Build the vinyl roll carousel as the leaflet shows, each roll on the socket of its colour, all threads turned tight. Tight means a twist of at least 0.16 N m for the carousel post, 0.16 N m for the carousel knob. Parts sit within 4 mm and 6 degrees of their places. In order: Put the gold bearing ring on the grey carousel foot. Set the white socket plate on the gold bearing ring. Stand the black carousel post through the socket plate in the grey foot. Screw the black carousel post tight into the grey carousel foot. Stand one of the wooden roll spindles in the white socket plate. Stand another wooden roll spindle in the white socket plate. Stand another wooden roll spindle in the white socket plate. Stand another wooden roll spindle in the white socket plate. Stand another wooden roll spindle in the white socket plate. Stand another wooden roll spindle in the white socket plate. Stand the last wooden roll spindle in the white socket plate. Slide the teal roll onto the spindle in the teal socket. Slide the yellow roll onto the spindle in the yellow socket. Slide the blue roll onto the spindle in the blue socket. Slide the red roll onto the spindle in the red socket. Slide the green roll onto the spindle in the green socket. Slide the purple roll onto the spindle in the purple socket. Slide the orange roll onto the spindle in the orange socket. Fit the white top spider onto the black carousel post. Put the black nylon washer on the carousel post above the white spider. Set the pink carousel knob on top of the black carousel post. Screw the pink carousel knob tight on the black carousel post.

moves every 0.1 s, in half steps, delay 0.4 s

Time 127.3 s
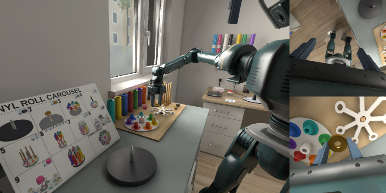C517 R520586476501600499579500561047e585506509 L552486326500600500468500595110e617447293

R449496401498472501500e429550439
R452496398498470501500
R454496397500470500500
R458496396500472500500
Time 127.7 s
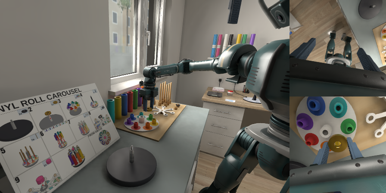C517 R507584455500600500565500576047e569525501 L552486326500600500468500595110e617447293

R462496395498472501500
R464496394499472503500
R468494393501472502500
R471494391500472500500
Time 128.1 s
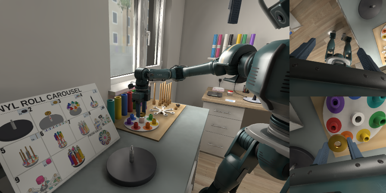C517 R497583433501600500547500588047e554534486 L552486326500600500468500595110e617448293

R476494392498470501500
R479496390498470501500
R486496390498472501500
R490494389499472503500
